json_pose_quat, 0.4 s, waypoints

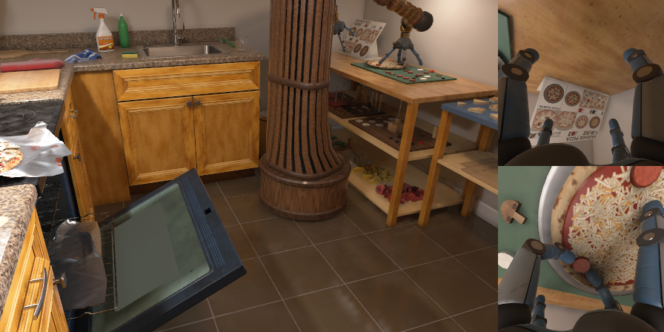R 778 -155 828, 0 0 -100, 77 64 0, 37, tips 0 -28 163, 135 0 167, 0 29 164, -136 0 165. L 687 302 946, 58 10 -81, -68 60 -42, 195, tips 0 110 179, 110 0 179, 0 -110 179, -110 0 179. Base. Camera -1848 -1466 1353, 61 66 -43, 74 -68 0
{"right": {"position": [0.778, -0.155, 0.828], "rotation": [0.002, -0.427, -0.904, -0.001], "gripper": 0.037, "thumb": [0.000, -0.028, 0.163], "index": [0.135, 0.000, 0.167], "middle": [0.000, 0.029, 0.164], "ring": [-0.136, 0.000, 0.165]}, "left": {"position": [0.687, 0.302, 0.946], "rotation": [0.295, -0.438, 0.844, -0.093], "gripper": 0.195, "thumb": [0.000, 0.110, 0.179], "index": [0.110, 0.000, 0.179], "middle": [0.000, -0.110, 0.179], "ring": [-0.110, 0.000, 0.179]}, "base": [0.000, 0.000, 0.000]}

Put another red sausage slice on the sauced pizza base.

{"right": {"position": [0.778, -0.156, 0.830], "rotation": [0.003, -0.426, -0.905, 0.000], "thumb": [0.000, -0.027, 0.163], "index": [0.132, 0.000, 0.168]}, "left": {"rotation": [0.294, -0.440, 0.843, -0.093]}}
